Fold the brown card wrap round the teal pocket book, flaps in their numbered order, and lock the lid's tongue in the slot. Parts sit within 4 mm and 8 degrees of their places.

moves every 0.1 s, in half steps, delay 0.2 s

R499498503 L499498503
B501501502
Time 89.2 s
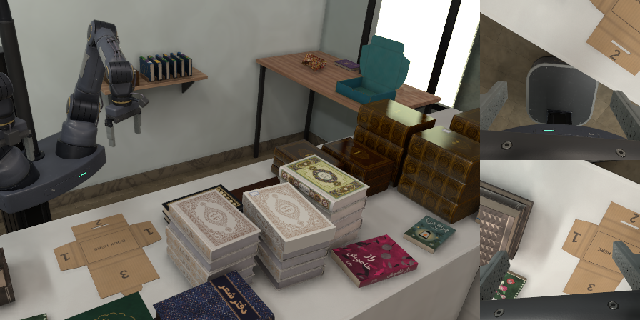C529 R348663516500600500552500585110e282602558 L410673586500600500448500415110e379604657

B503504509
B506508518
L501500504 B508512528
B511516537
B514520546
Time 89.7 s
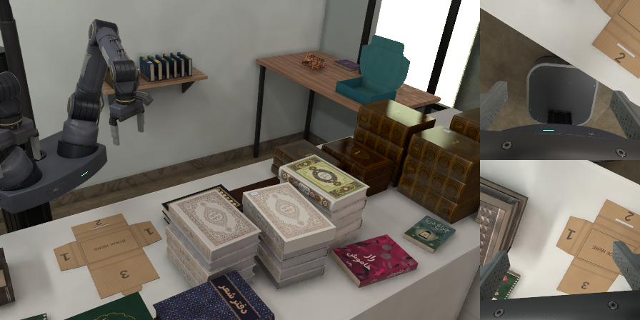C529 R353663517500600500550500587110e286602558 L413672589500600500450500413110e380604659

B517524553
B518527560
B519530568
B521532572
B522534576
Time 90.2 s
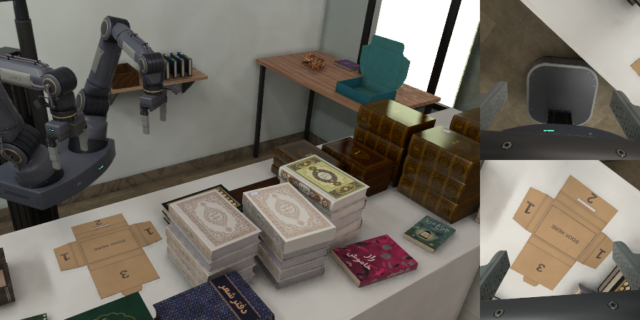C529 R388663535500600500532500595110e311602561 L433673617500600500468500405110e387604677

B523536581
B524538584
B525539586
B525539587
B524539587
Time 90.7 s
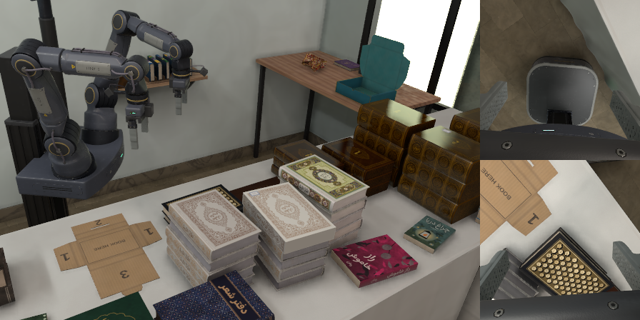C529 R427663567500600500508500600110e349602574 L450672657500600500492500400110e390604707

B524538584
B524537582
B522534578
B521533574
B519530567
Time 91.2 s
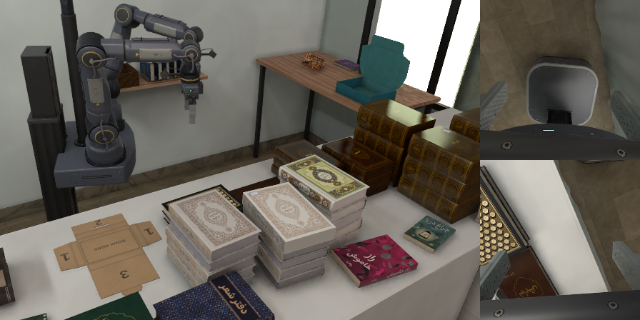C529 R465663623500600500474500597110e385602601 L457673716500600500526500403110e384603739

B518527561
B516523553
B515521547
B512517538
B509512529
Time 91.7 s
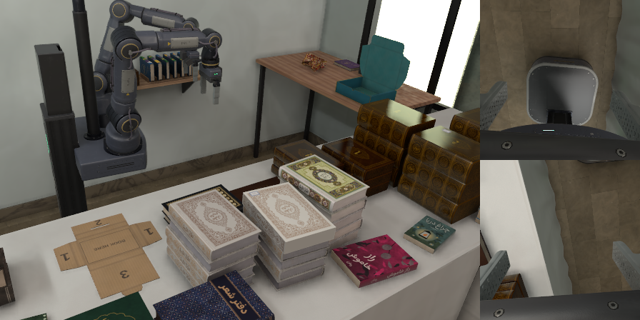C529 R478663666500600500453500588110e407602628 L450672755500600500547500412110e373603762

B506508520
B503504510
hold
hold
hold
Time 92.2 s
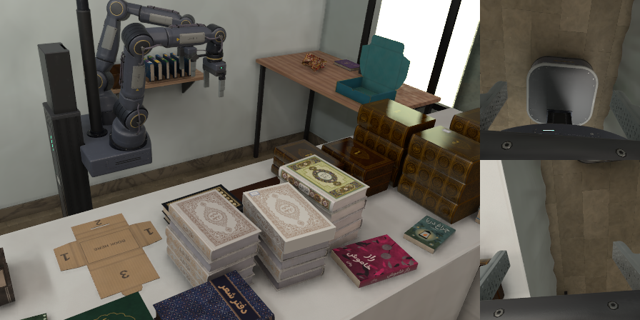C529 R481663682500600500446500584110e414602640 L445673768500600500554500416110e367603771

hold
hold
B502499500
B508498500
B517496500
B526493500
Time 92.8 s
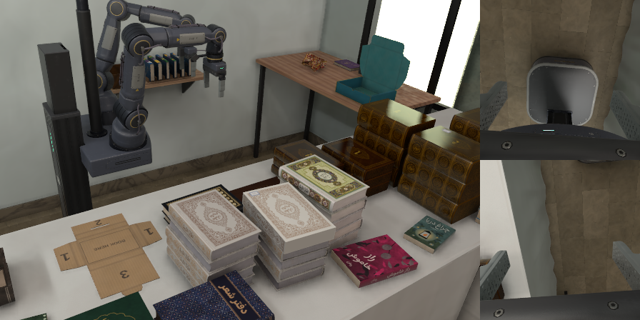C529 R481663681500600500446500584110e414602640 L445672768500600500554500416110e368604771

B535491501
B542489501
B550487500
B555486500
B561485501
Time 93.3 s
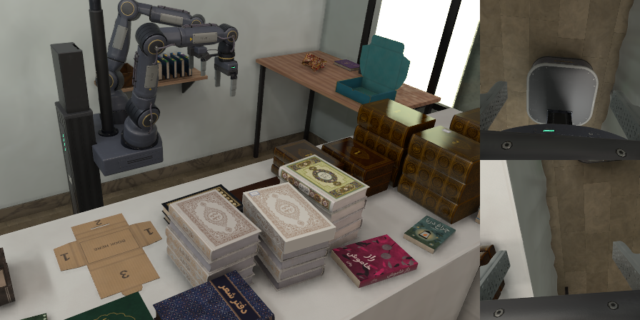C529 R495662686500600500446500584110e428602645 L459672772500600500554500416110e382604776

B565483501
B568482501
B570482501
B571482501
B572481500
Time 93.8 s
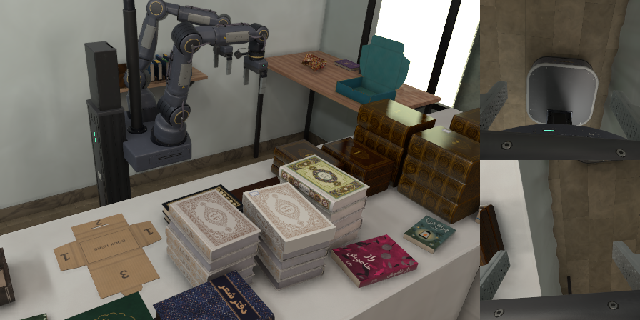C529 R526663696500600500446500584110e460602655 L491673783500600500554500416110e413604786

B570481500
B568482501
B564484501
B560485501
B554486500
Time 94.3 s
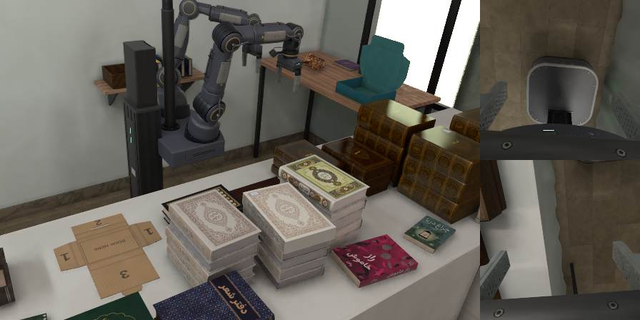C529 R562663708500600500446500584110e495602667 L526673794500600500554500416110e448604797

B548487500
B541489500
B532492501
B524494501
B516496500
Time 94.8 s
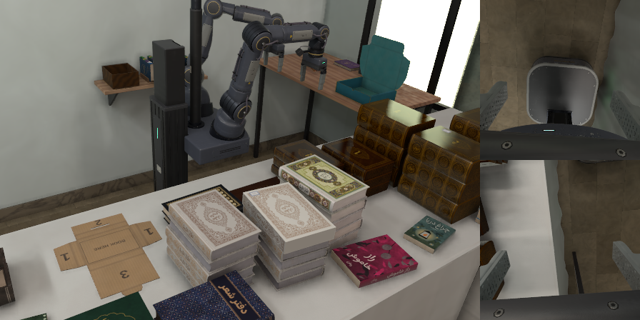C529 R589663717500600500446500584110e522602675 L553673803500600500554500416110e475603806

hold
hold
B501500500
hold
B503499500
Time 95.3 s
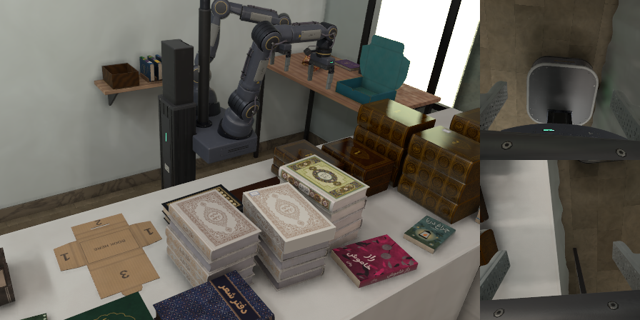C529 R596663719500600500446500584110e529602678 L560672806500600500554500416110e482603808

B504498500
B506498500
B506499500
B507499500
B507498500
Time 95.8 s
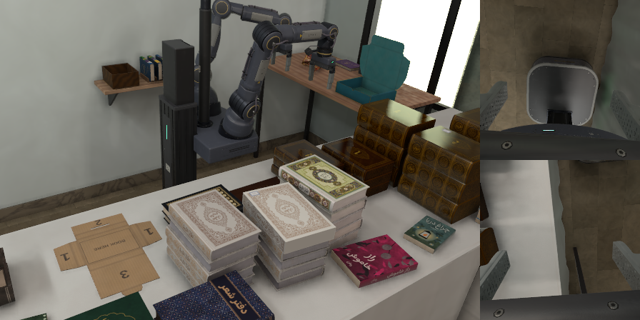C529 R597663720500600500446500584110e531602679 L561672806500600500554500416110e484604809

B508498500
B509498501
B509497501
B509497500
B510497500
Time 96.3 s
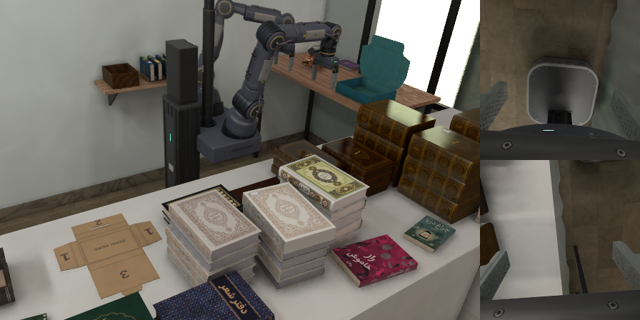C529 R601663721500600500446500584110e535602680 L565672808500600500554500416110e487604810

B511498500
B511497500
B511497500
B511497500
B511497500
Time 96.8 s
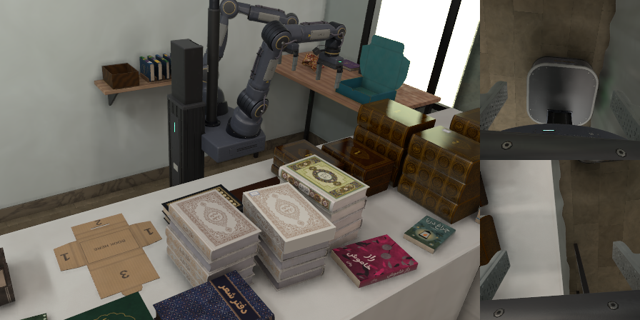C529 R606663723500600500446500584110e540602682 L570673809500600500554500416110e493604812

B511497500
B510498500
B510498500
B510497500
B510497500
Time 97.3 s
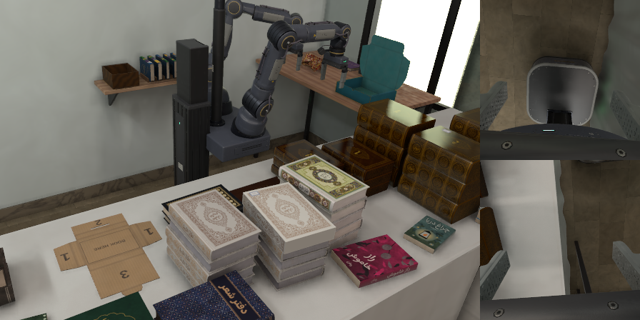C529 R612663725500600500446500584110e545602684 L576673811500600500554500416110e498604814

B510497500
B509498500
B508498500
B507498500
B507498500
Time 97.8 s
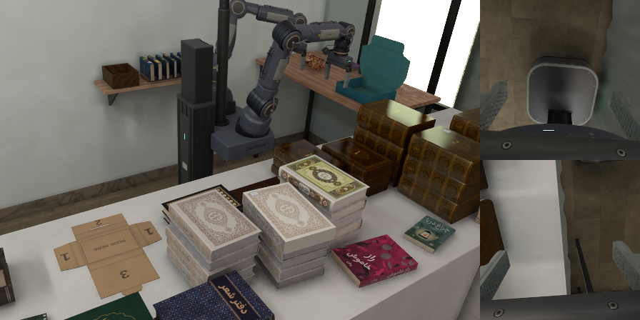C529 R617663727500600500446500584110e550602685 L581673813500600500554500416110e503604815

B506499500
B505499500
B504499501
B503499501
B502499500
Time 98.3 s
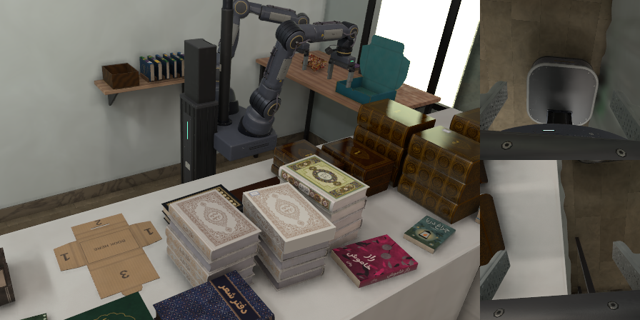C529 R620663728500600500446500584110e553602686 L584673814500600500554500416110e506604816

hold
hold
hold
hold
hold
hold
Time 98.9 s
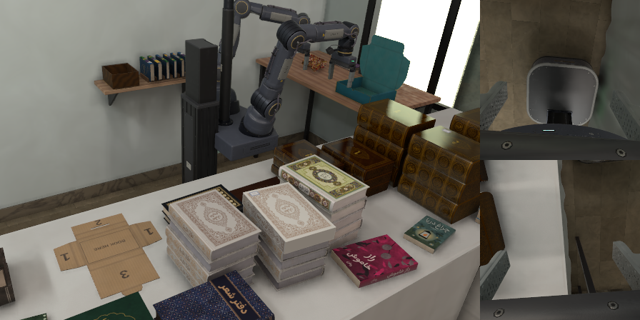C529 R621663728500600500446500584110e554602686 L585672814500600500554500416110e507604817

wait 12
R497496475
R497494448
R496492418
R497492398
R497492387
R497492387
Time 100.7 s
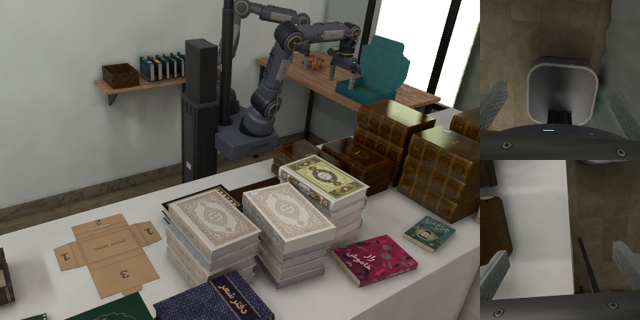C529 R621662719500600500446500584110e551602683 L585672814500600500554500416110e507604817

R499490387494498496500
R501490386488498492500
R503494385485498489500
R505498386485496489460
R509502385485496489460
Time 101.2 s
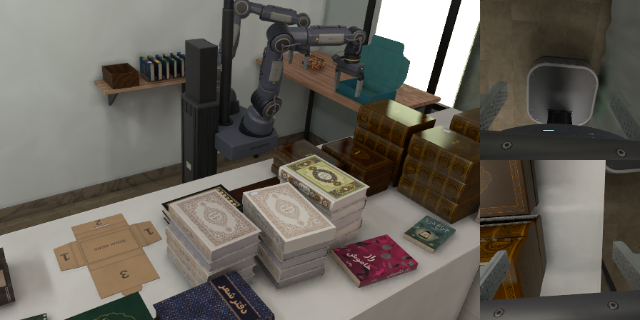C529 R621660689502600497445504583110e542603679 L585672814500600500554500416110e507604817

R512504388485496489460
R515508389485498489500
R519514390485498489500
R526520389485496489460
R530524394485496489460
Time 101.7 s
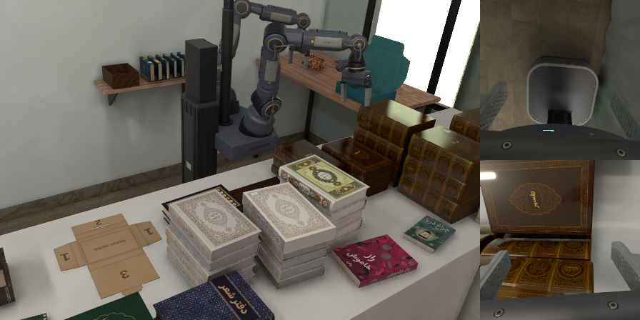C529 R624661660512598485443520580100e539603679 L585673814500600500554500416110e507604817

R533528397486496486460
R535532403486496486460
R539538401485498489460
R543540406485498489460
R545542407484496487500
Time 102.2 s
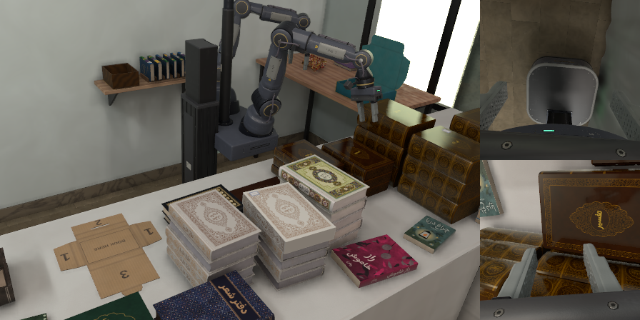C529 R632668632522594473443535575041e550602684 L585672814500600500554500416110e507604817

R545544407484496487500
R547546407486496486500
R547548411487498488500
R547552411487498488500
R548558413487496488500
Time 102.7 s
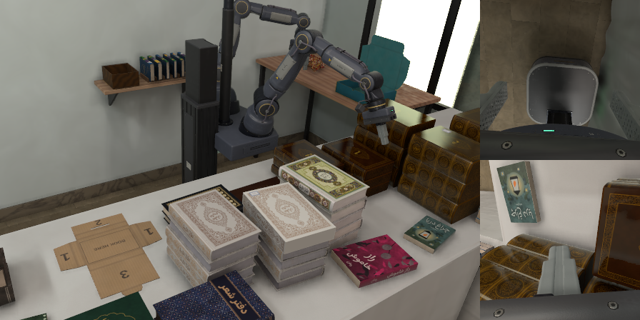C529 R643680608532587462445549567000e575609687 L585672814500600500554500416110e507604817

R545560418486496486500
R547562422486496486500
R548566424486496486500
R547568428487498488500
R547576432489498489500
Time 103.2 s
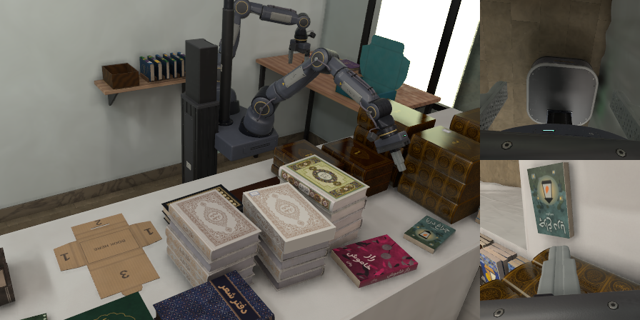C529 R655694585541578453448562559000e590625675 L585672814500600500554500416110e507604817

R547580439493498492500
R546582441
R544580447499500496500
R536570456
R525552471
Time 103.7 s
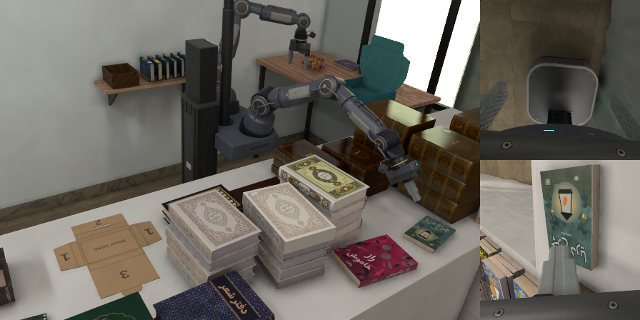C529 R667713567546571448451570552000e598649660 L585672814500600500554500416110e507604817

R515526488
R503508497
hold
hold
hold
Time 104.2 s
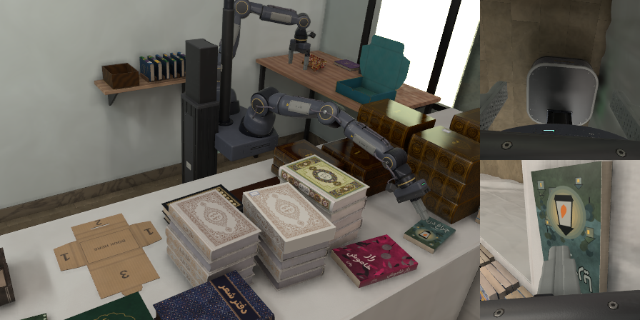C529 R673724560547571447452571552000e598669652 L585672814500600500554500416110e507604817

hold
R497498503
R495496504
hold
hold
hold
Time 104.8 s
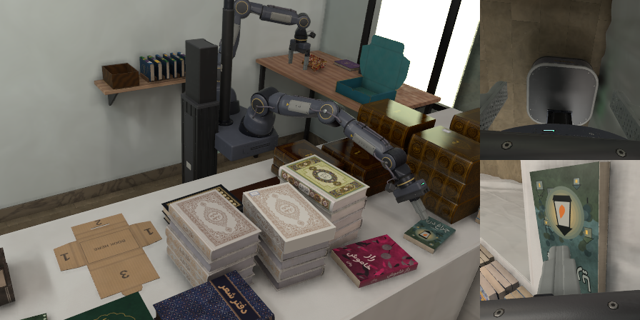C529 R673725560547571447452571552000e599668653 L585672814500600500554500416110e507604817

R497516497
R494532496502500499500
R494538496
R497524499
R497518503
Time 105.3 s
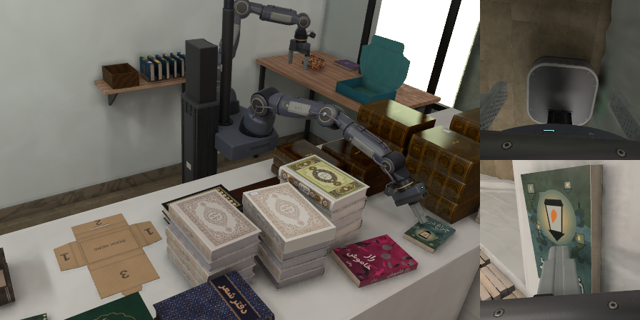C529 R672729559547571448452570553000e598671652 L585673814500600500554500416110e507604817

R495510504
R487508510506500504500
R473508519513500512500
R457510527521500520500
R449510535527500524500
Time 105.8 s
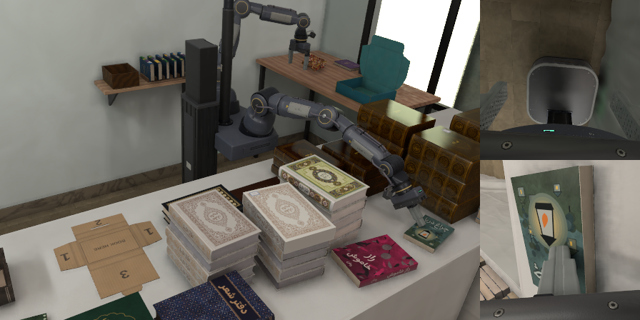C529 R671732560547572449452569554000e598673651 L585672814500600500554500416110e507603817

R444510537529500525500
R442510538527500526500
R442510538527500524500
R440510538527500524500e497498499
R440510534526500522500
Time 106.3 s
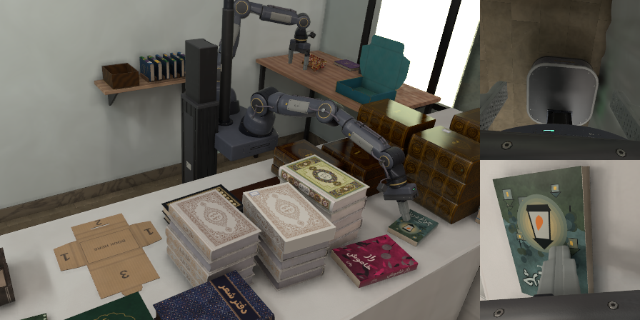C529 R659732569531589467440545566000e597667651 L585673814500600500554500416110e507604817

R440510534524500523500
R435510532523500521500
R436510529522500519500
R445510524519500516500
R458510519514500514500
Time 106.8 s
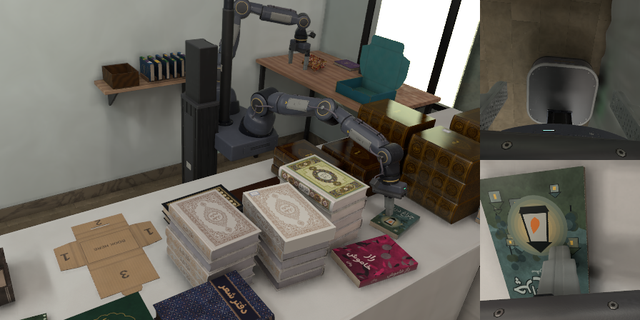C529 R646733576514598485434520572000e596665650 L585673814500600500554500416110e507604817

R472508511
hold
hold
hold
R481508505507502506500
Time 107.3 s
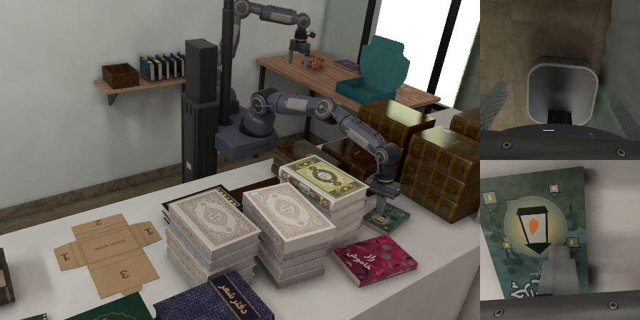C529 R640733579507599493433510573000e594664650 L585673814500600500554500416110e507604817

R469506508510504509500
R458506512510504509500
R453506518509504507500
R453506527507504506500
R457506532503504503500
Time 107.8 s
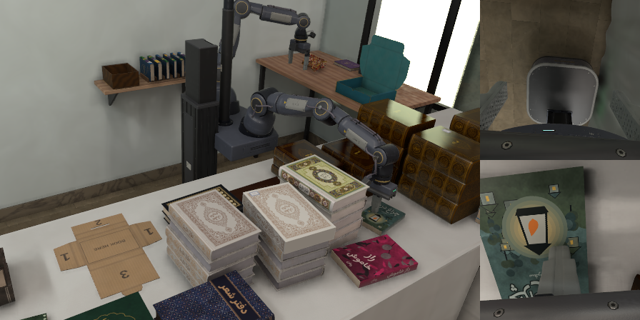C529 R634733581502600498434503575000e593665649 L585672814500600500554500416110e507604817

R463506532503504501500
R472506526503504501500
R483504517
R491500510501502502540
R496490501501500502540
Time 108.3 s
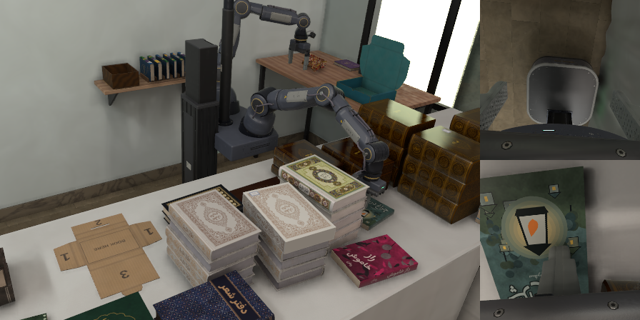C529 R626733587501600500436501577000e594652655 L585673814500600500554500416110e507604817

R499480498500500500540
R504478494499498498540
R508484493499498498540
R512490487497496499540
R516490485497496497540
